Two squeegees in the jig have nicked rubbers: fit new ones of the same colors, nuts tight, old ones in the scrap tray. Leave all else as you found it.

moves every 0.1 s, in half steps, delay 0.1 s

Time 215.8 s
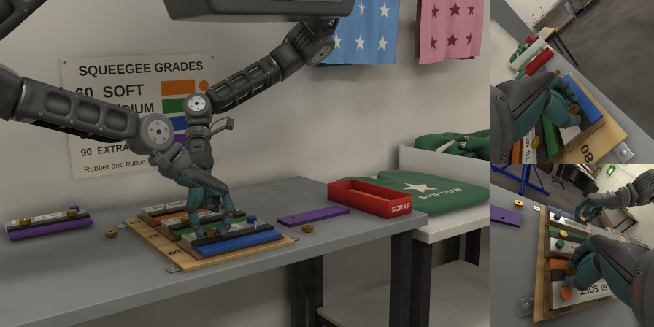C512 R474584554501600500494500400018t514531624i524563625m506564625r490540560e545494602 L480584493500600500410500457029t514476625i524431626m506433624r490458559e390497441

R500500500499580502500r500501497 L499500502502418501500t500499500r500501505
R500500500499580502500e577512485 L498500499502418501500t500499500r500501505
R500500500500580500500e586536461 L500500500502416501500
R498500499500582500500i499497499m500495498r500501499e594554437 L498500499503416502500
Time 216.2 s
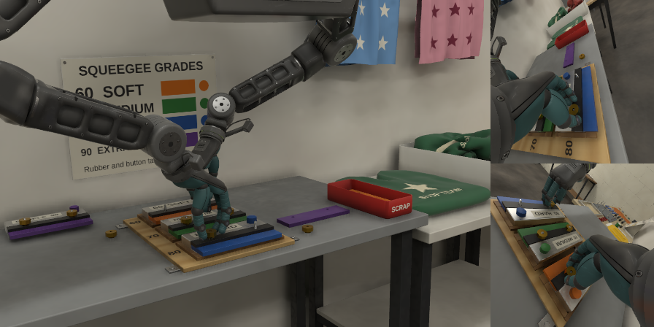C512 R474584554501600500442500419018t515531624i524563625m506564625r490541557e559495602 L480584493500600500446500416031t515476624i523430626m506431625r490460565e403498420

R500500500500586500500 L498500499503412502500
R500500500500590500500t501508498i499496499r500502499 L497500501501410503500e616502439
R500500500502594501500t501510497m499494498e569558401 L496500502501404503500
R498500499502600501500t501511497i500495499 L496500502501398503500
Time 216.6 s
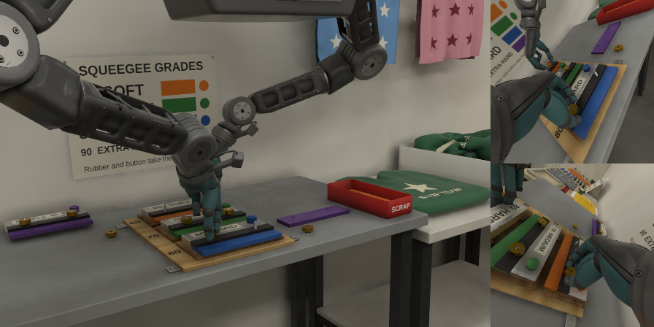C512 R474584554501600499406501466018t515531624i523563625m507564625r490543556e575504589 L480584493500600500503500400031t515476624i523430626m506431625r490460566e423498406

R498500499502606501500 L499500497501392503500t500495500i500506500m500505500
R499500502501614498500t502510497 L498498499501384503500e656506496
R499500502501616498500 L497498501501384503500t500495500i500506500m500506500
R501500503503600499500 L497498501501402503500t500495500i500504500m500505500
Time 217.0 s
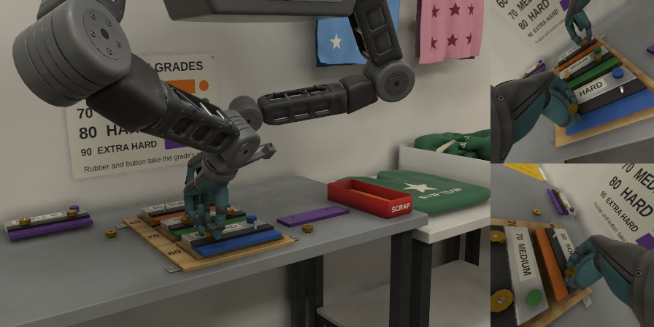C512 R474584554501600499407501538017t515531624i524562625m506564625r490543556e585517563 L480584492500600500571500429022t515472625i523436626m506435626r490460566e452499401

R501500503503572499500 L498500499501428503500t500497499i500502499m500501499
R499500502503540499500 L497500501499462502500t501494498i500502499m500503498r500500498
Rt501507498i499498499m500496499 L499500502500486500500t502490497i499504498m499505497r500500497
Lr500500497
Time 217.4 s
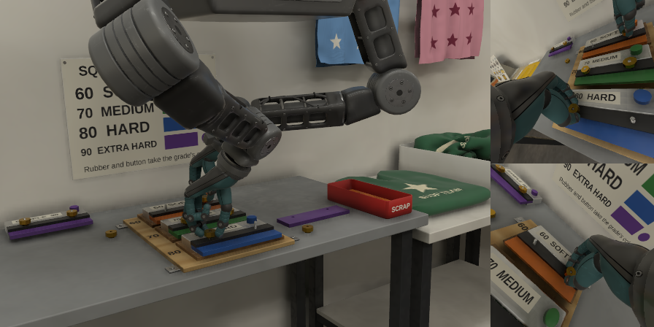C512 R474584554500600499432500574017t515531624i524562625m506563625r490543556e582523540 L479584492499600500593501464018t515470624i524438625m507436625r490460565e471499405

Lt501490497i499505499m500506498r500500497
Lm500506498r500500497
Lr500500497
Lr500500497
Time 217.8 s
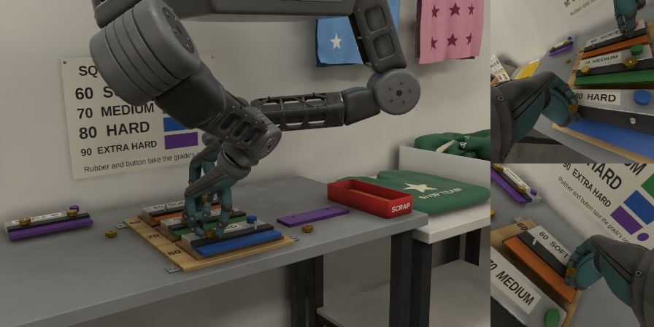C512 R474584554500600500432500574018t515530624i524562625m506563625r490543556e582523540 L479584492499600500594501465017t515470624i523439625m506437625r490460561e471499405

L497498501
Lr500499498
hold
hold
R500500500500476500500t501505499m500497499e511492539 L499498502499522502500i500503499r500499498
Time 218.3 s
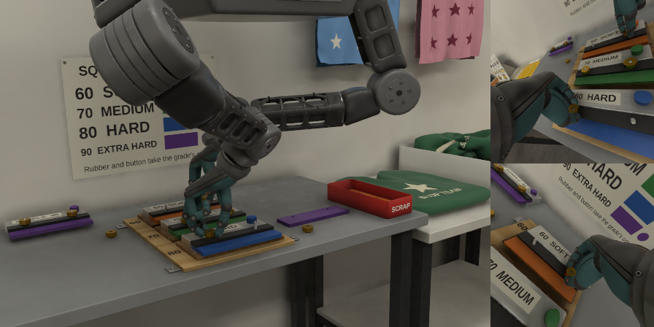C512 R474584554500600500432500573018t515530624i524562625m506563625r490543556e581523540 L479584492499600500593501464017t515470624i523439625m506437625r490459557e471499405

R500500500500450500500t500502500i500499500m500499500 L499498502499550502500
R499500502500416500500t500499500i500501500m500501500 L499500502500584500500
R498500499498394499500t499497500i500503500m500504500 L497500501501606498500e354494480
R499500502498384499500t499495500i500505500m500505500 L497498501501614498500
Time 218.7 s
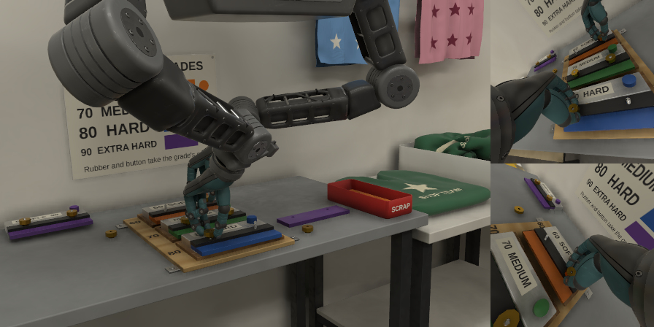C512 R474585553501600500413500549019t516529624i524563625m506564626r490543556e584521552 L479584492499600500578501438017t516470624i524439625m506437625r490458556e461499402

R501500503497388501500m500504500 L497498501500612500500
R502500501497396501500i500503500m500503500r500498504 L497500501500604500500
R501500503497400501500r500499505 L499500502500600500500t498490498i499504499r500499500e362496543
R499500502497404501500i500501500r500499505 L497498501499596497500
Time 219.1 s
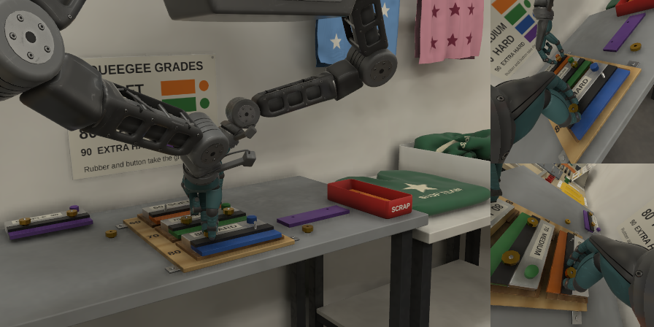C512 R474585553501600501405501467029t515525624i524568625m506569626r490542558e580508582 L479584493498600501506501400017t517470624i524439625m506438625r490458556e432498403

R498498503497410501500r500499505 L497498501499590497500
R500498500498414499500r500499505 L497500501498584499500
R500500500498416499500r500499504 L499500502500582500500
R498500499498418499500 L499500502500582500500t497489497m500504499
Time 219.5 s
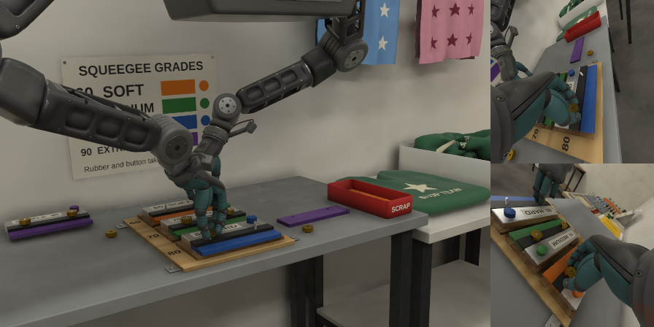C512 R474585554500600501436501423030t515524624i524569625m506570626r490541564e565499598 L480584493499600501454500411017t516470624i524439625m506438625r490457556e408497415

R498500499498420499500 L499500502499582497500
R500500500500420500500t500505500i500495500m500494500 L498500503498582499500
R499500502500418500500 L500500504498584499500
R500498500500414500500t500505500i500495500m500494500 L500500504498586499500
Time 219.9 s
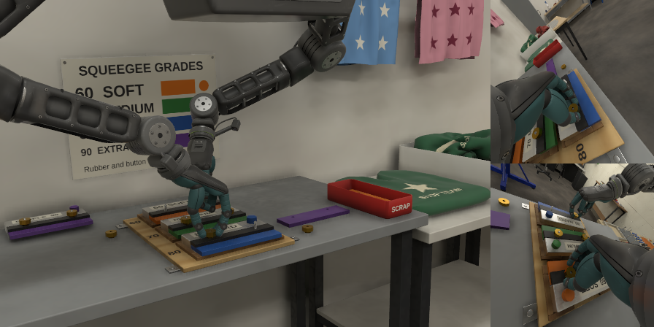C512 R474585554500600500494500400025t515527624i524566625m506567626r490540566e551498599 L480584493499600501410499456017t515470624i524439625m506437625r490457556e393497433

R499498502500416500500t500502500i500496500m500496500 L500500504498586499500
R500500500500424500500t499504499i499499500m500499499r500500499 L498500503498576499500
R500500500500448500500t500508498i499498499m500498498r500500497 L499500502498554499500t498494498i499503499m500503498
R500500500501494498500t500511497i499496498m500496498e490494501 L501500503498508499500t500499500i500501500m500501500
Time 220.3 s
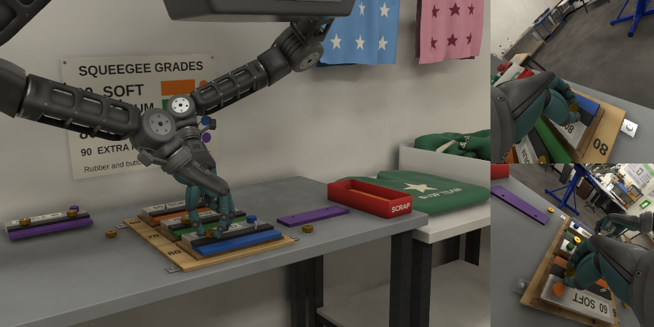C512 R474584554500600499547500412019t516529625i524563626m506563625r490540566e537498598 L480584493499600501400499509017t515469624i524439625m506437625r490457556e386498455

R500500500501540498500i499495498r500500497e530498509 L501500503500462500500t500502500i500499500m500499500
R500500500500572500500t500510497i499493498m500495498r500500497 L501500503500428500500t500504500i500497500m500497500
R500500500500586500500t501507498i500495499m500496499r500500497 L500500500500414500500t500506500i500493500m500494500r500501501
R502500501500588500500m500497499r500500497 L501500498500412500500t500504500i499494500m500495500r500502505
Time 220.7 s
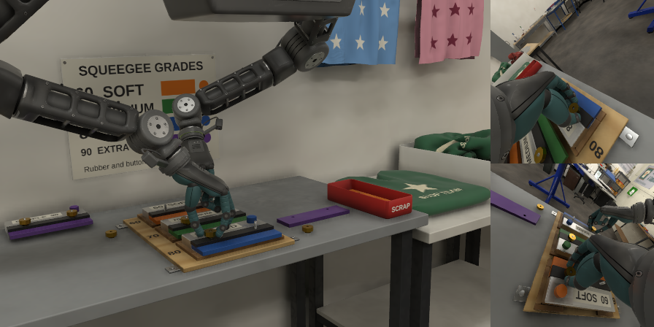C512 R474585554500600500519500402017t515530624i523563625m506562625r490540561e540498599 L480584493499600500402500481023t515473624i524435626m506434625r490457556e387497450

R500500500500584500500r500501497 L501500498500416500500i500496500
R500500500500580500500t502508498m500496499e574498500 L500500500502420501500r500501505
R500500500500580500500t503510498i499495499r500501498 L500500500502420501500r500501505
R500500500500580500500t503509498r500501498e573508483 L501500498502418501500m500501500r500501505
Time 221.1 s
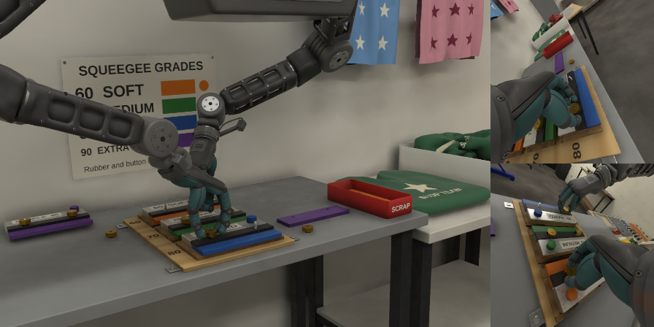C512 R474585554501600500463500407018t514530624i524563625m506562625r490541558e556499599 L480584493499600500428500430030t515475624i524430626m506430626r490459562e397497428

R503500499500582500500t502507499e578520468 L503500499502418501500i500501500e590502416
R503500499500584500500i499495499m500497499r500501499 L501500498502416501500
R501500498500588500500t502508498 L500502500502412501500
R501502498500590500500t503510497i499494498m500496498 L503502499499408502500e621506442
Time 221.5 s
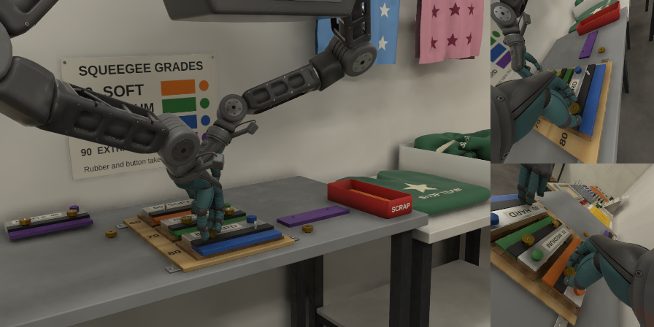C512 R474585554501600500418501442018t515530625i524563626m506562625r490543556e570502594 L479584493500600501477501403030t515476624i524431626m506431626r490460566e413497411

R501502498502594501500t503511497 L503500499499404502500
R499500497502602501500 L500500500501398503500
R499500497500610500500 L501500498501390503500t500495500i500506500m500506500e653508482
R498500499500618500500 L501500498499382502500
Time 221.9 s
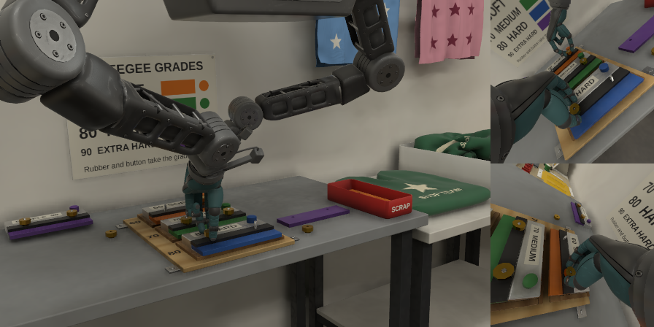C512 R474585554500600499400500505017t515530624i524563625m507562625r490543556e583512576 L479584493499600501543501410029t515475624i524431626m506431626r490460566e438498401

R500500500501612498500 L502500501500388500500i500506500m500506500
R501500498503592499500 L503500499500410500500t500498499i500501499m500501499
R500500500503552499500t502506498i499497499m500498499 L502500501499450502500t500495499i499503499m500501499r500500499
R500500500501498498500t500501500i500499500m500499500 L501500503499502502500t501491497i499504498m500503498r500500497
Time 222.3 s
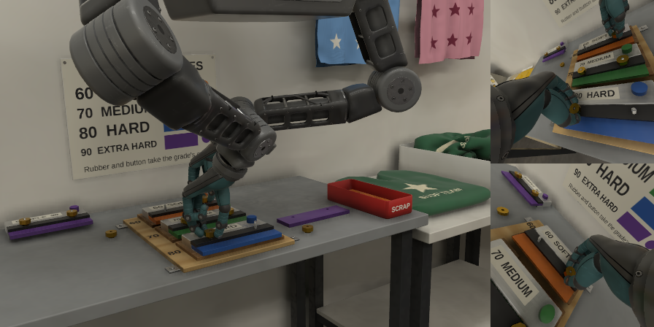C512 R474585554500600499426500567017t516530624i524563625m507562625r490543556e584522545 L479584492500600501590501457020t515472624i524437625m506437625r490460566e466499403

R499500502501448498500t500497500i500501500m500502500 L500500504500552500500t501490498i499505499
R497500501501408498500t500495500i500503500m500504500 L498500503500592500500t501490498i499506499m500504499r500500497e373500478
R498500499500388500500t499494500i500505500m500506500r500499502 L501500503500610500500r500500497
R499500502499388502500t499496500m500505500r500499505 L501500503500612500500i499507498r500500497
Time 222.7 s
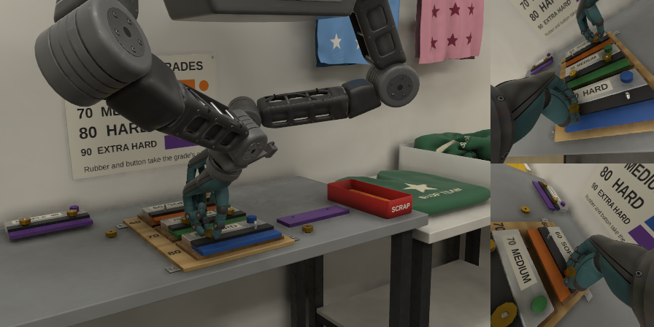C512 R474585553501600500406501533024t516527624i524566626m507566625r490543556e585520554 L479584492499600500567501425017t515470624i523437626m506439624r490460562e457499401

R502500501497394501500i499503500r500498506 L501500503500606500500t501490497r500500497
R502500501498400499500r500498506 L502500501499600497500r500499497e362494531
R501500503498402499500r500499505 L500500500499596497500t501491498
R501500503498406499500 L500500500499592497500t501492498i500505498m500502499r500499498
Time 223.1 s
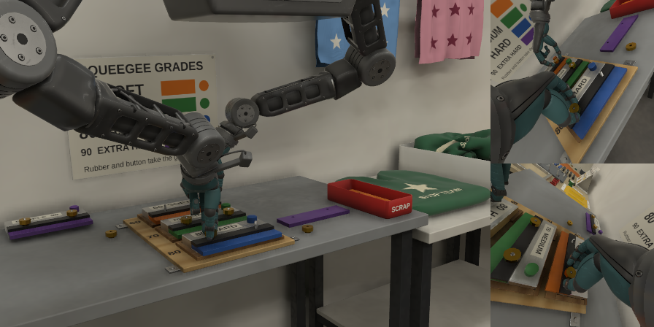C512 R474585554500600501407501463031t515524624i524570626m507570625r490540563e579508583 L479584493499600500500500400017t515470624i523437625m506439624r490459558e429498403

R500500500498410499500 L501500498500588500500t501491497i500506498r500499498
R500500500498414499500t500501500 L501500498500584500500t501490497i499507498m500503499
R499500497498416499500 L501500498498582499500r500499499
R499498497498418499500 L500500500498580499500r500499500
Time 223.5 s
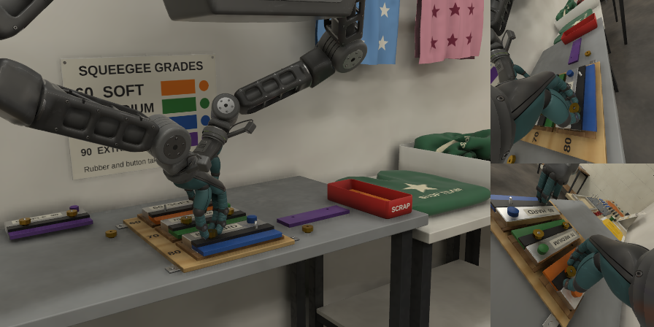C512 R474585554500600501445501416031t515524624i523570626m507570625r490540566e565499597 L480584493498600501443500418017t515470624i524437625m506439624r490458556e407497416

R499498497498420499500 L500500500498580499500
R500500500498420499500t500505500i500494500m500496500 L502500501498582499500
R499500502498416499500 L502500501498584499500e442500624
R498500499500414500500t500504500i500494500m500495500 L500500500498588499500
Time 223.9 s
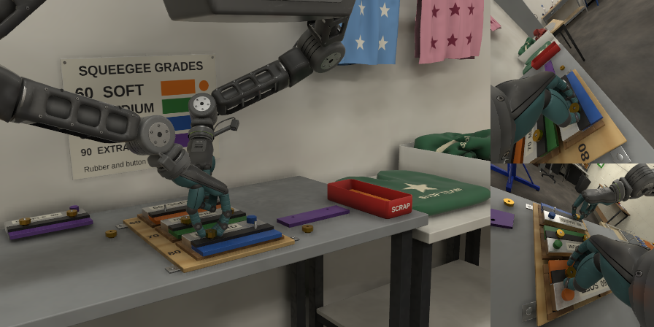C512 R474585554500600500498500400025t515527624i524567626m507568625r490540566e551499599 L480584493499600501408500460016t515470624i524437625m506440624r490457556e393497435

R498500499500418500500t500504500i500496500m500495500 L500500500498584499500
R500500500500428500500t500504500i500499499m500495500 L501500498497574501500
R499500502501450498500t500503499i500498499m500500499 L501500498497552501500
R500500500501474498500t500507498i499496499m500498499r500500498 L500500500497528501500
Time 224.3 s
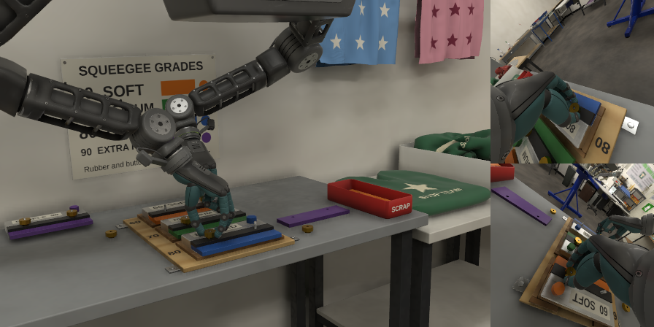C512 R474584554500600499550499413019t516530625i524563625m507564626r490540566e536498597 L480584493500600502401499512016t515470624i524437625m506439625r490457556e386497458

Rt499508497i499495499m499497498r500500497 Lt500492498i499507498
Rt499507498m500496499r500500497 Lt500494498i499506498m500502499
Ri500496499m500496499r500500497 Lt500494499
Rr500500497
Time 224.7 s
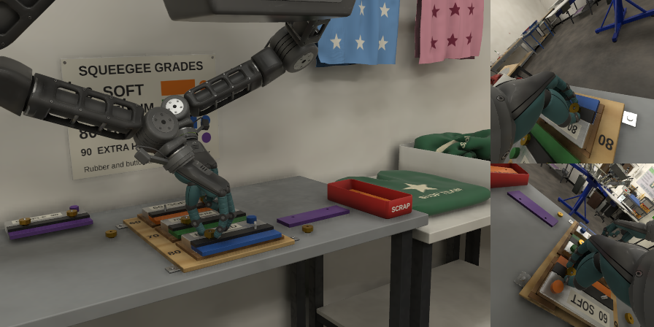C512 R474585554501600500555499417017t516531624i523562625m506564625r490540562e533498597 L480584493500600501402500520017t515470624i524437625m506439625r490457556e386498463

Rr500500497
R498500499 Li500505499
Rr500501497
hold
hold
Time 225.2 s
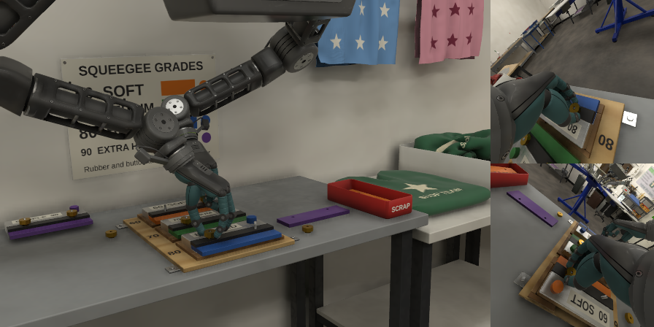C512 R474585554501600500555499416017t516531624i524561625m506564625r490541558e533498597 L480584493500600501402499519017t515470624i524437625m506439624r490457556e386498463

R498500499500524500500t498507498r500501499e519498507 L498500499500476500500t500497499i499503499m500501500
R498500499502548501500 L498500499500452500500t500499500i499500500m500501500
R499500497502572501500 L501500498500428500500t500502500i500498500m500498500
R498500496499584502500 L501500498502416501500t501504500i500495500m500496500
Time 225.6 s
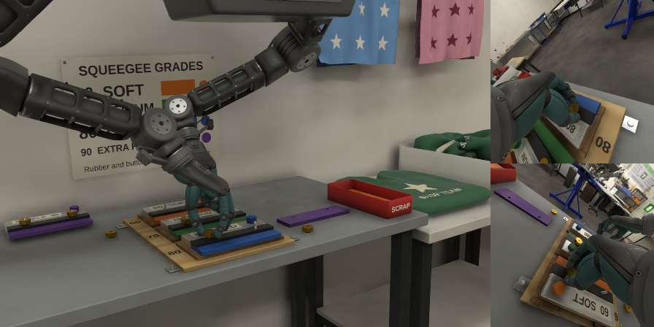C512 R474585554501600500546499411017t515531624i524561625m507564625r490542557e536498598 L480584493500600500400499510017t514470624i524437625m506439625r490457556e386497457

R498500499499588502500e583502506 L502500497502412501500t501505500i500494500m500493500r500501502
R498500499499584502500 L500498496501414498500t501505500r500501505
R496500500500580500500 L497498501503418499500t501502500i500498500r500502506
R497500498500580500500 L498500499502420501500r500502506
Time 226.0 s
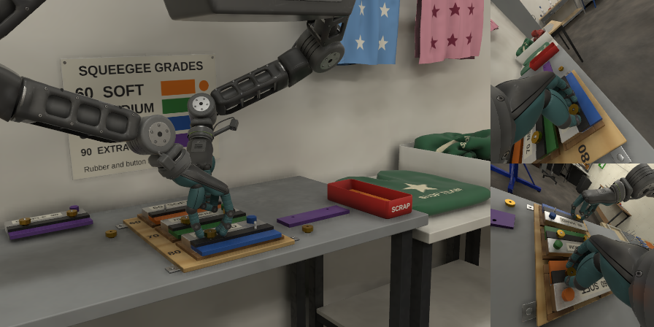C512 R474585554501600500485500401017t514530624i524561625m507564625r490542556e552499599 L480584493500600500414500449029t515476624i524431626m506432625r490458558e393497435

R498498499500580500500t501508498r500501500 L500500500502418501500t500499500m500499500r500501505
R498500499500582500500t501509498m500496498e576518471 L499500502502418501500
R498500499500584500500t501508498i499498500 L500500500502416501500
R498500499502588501500 L500500500502410501500e612504427
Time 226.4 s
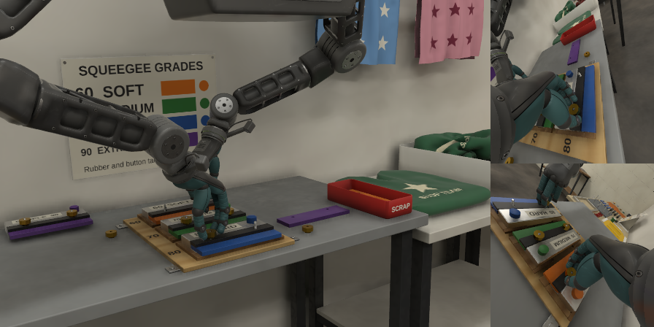C512 R474585554501600500435501424017t515530624i524561625m507564625r490543556e566500596 L480584493500600500454500411030t515476624i524430626m506431625r490460565e408497415

R500500500502592501500t501508498e572544422 L500498500501406503500
R500500500502596501500 L499498502501402503500
R500500500500600500500t502509498 L500500500501398503500
R499500502500604500500t502510498i500496499m499494498 L499500502502394501500t500495500i500505500m500504500e644508482
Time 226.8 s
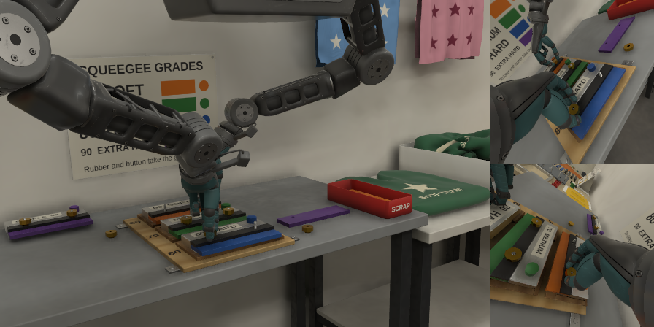C512 R474585553501600499403501476017t514530624i523561626m507564625r490543556e580509581 L479584493499600500515500401030t515476624i524430626m506431625r490460566e431498403

R499500502503614499500t502511497 L499500502502388501500
R501500503503614499500i499496498r499500499 L499500502499388502500t500496500i500506500m500504500
R502500501503596499500 L501500498499404502500t500501500i500505500m500504500
R502500504503562499500t501507498i499497499m500496498 L501498503499438502500m500504500
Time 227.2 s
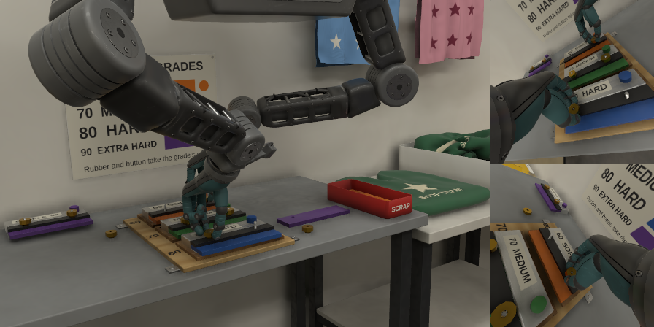C512 R474585553500600499413501549016t515531624i524561626m506564625r490543556e585521551 L479584492500600500578501437022t515472624i524435626m506435625r490460566e460499402

R501500503501508498500t500501500i500499501m500499500r501500501 L499498502499492502500t501496499i499502499m500500499
R499500502501458498500t500498500i501501500m500502500e514486567 L499500502500542500500t501492499i499502499m500501499r500500497
R499500502501414498500t500496500i500503500m500504500 L501502503500586500500t500495499i499501499m500500499e382500478
R498500499500390500500t499494500i500508500m500506500r500500501 L499500502500608500500t500495499i500502499r500500497
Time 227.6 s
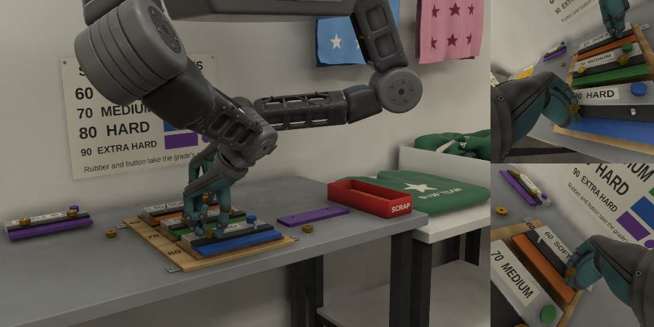C512 R474585553500600499420501560019t516529624i524562626m506564625r490543556e584522545 L479584492499600500586501449019t515471624i523438625m506436624r490460565e465499403

R499500502500386500500t499494500i500508500m500503500r500498504 L498500503500612500500t499495499i500503499m500501500r500500497
R500500500500392500500t499497500i500504500m500501500r500499505 L499500502501608498500t499493498m500502499
R502500501498398499500t499500500r500499505 L499500502501602498500t499492498i499504499r500500497e359494529
R501500503497400501500t500501500r500499505 L497500501500600500500t499491498m500503499r500499497
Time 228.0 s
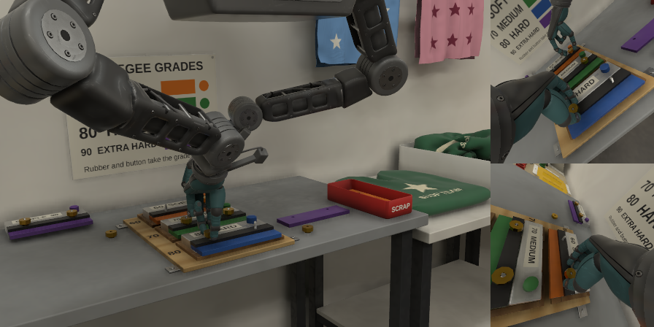C512 R474585553501600501400501491031t515523624i524570626m506569625r490542560e582512575 L480584493499600500530500404018t516470624i524438625m506437624r490460561e438498401

R501500505498404499500 L498500503500596500500i499504499
R501500503498410499500r500499503 L498500503501590498500r500499498
R500500500497414498500 L498500503501586498500t499491497r500499498
R500500500497416498500 L498500503501582498500
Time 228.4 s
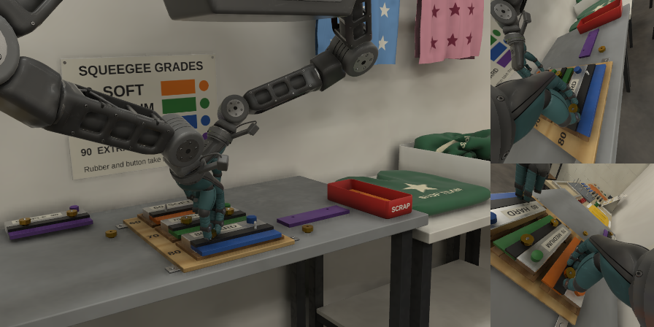C512 R474585554500600501426501432030t515524624i524569626m506569625r490540565e569501595 L480584493499600501465500406017t516470624i523439625m506437624r490459558e413497411

R500498500498416499500 L498500503498582499500r500499499
R500498500498418499500 L500498504498582499500i500503499
R500500500498420499500t500505500i500493499m500495500 L500498504498582499500
R499500502500418500500 L500500504501584498500
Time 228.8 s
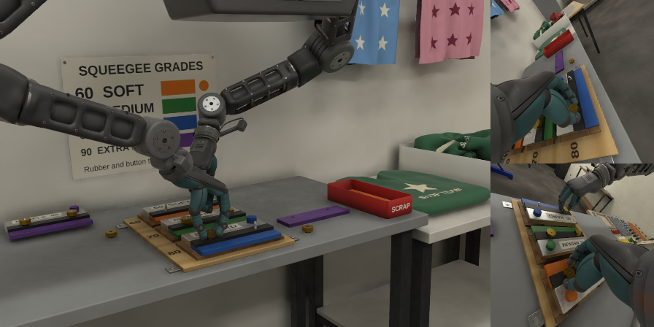C512 R474585554500600500475500403030t515524624i524569626m506569625r490540566e555499599 L480584493499600501421499439017t516470624i523439625m506437624r490457556e396497429

R499500502500414500500t500505500i500494500m500495500 L500500504499588497500
R499498502500416500500t500501500i499500500m500499500 L500498504498586499500
R500498500500426500500t500505498i499499499m500499499r500500499 L501498503498576499500
R500500500500452500500t500509497i499497498m500497498r500500497 L502498504500550500500t499495499i500503499m500502499
